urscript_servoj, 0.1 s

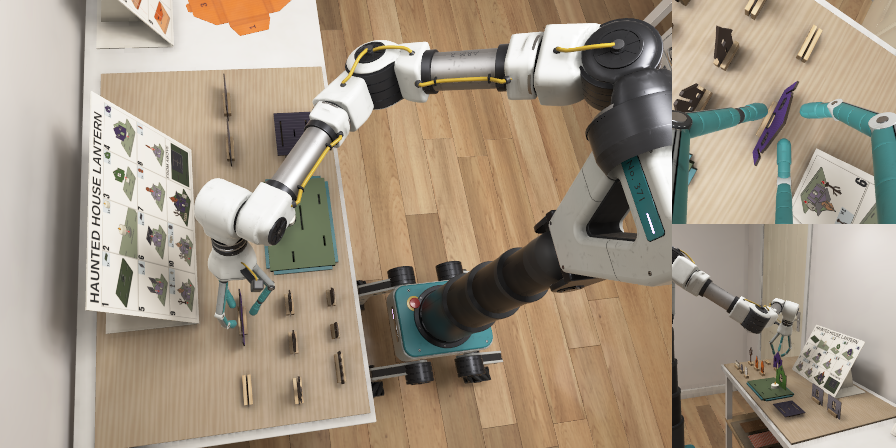R joints 54 26 -65 87 73 -75 52, 610 6 124, 0 42 -91, 100 -1 -1, 37, tips 0 -25 199, 22 13 200, -22 13 200. Torso joints 503. Base. Camera 573 191 1174, -16 -31 -94, -98 14 12
servoj([0.9487, 0.4535, -1.1412, 1.5257, 1.2740, -1.3062, 0.9125])
rq_move(200)
set_thumb([0.000, -0.025, 0.199])
set_index([0.022, 0.013, 0.200])
set_middle([-0.022, 0.013, 0.200])
set_torso([0.503])
set_base([0.000, 0.000, 0.0000])

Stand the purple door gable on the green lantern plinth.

servoj([0.9250, 0.4438, -1.1497, 1.4946, 1.2559, -1.2767, 0.8897])
rq_move(214)
set_thumb([0.000, -0.020, 0.199])
set_index([0.017, 0.010, 0.200])
set_middle([-0.017, 0.010, 0.200])
set_base([0.000, 0.000, -0.0001])
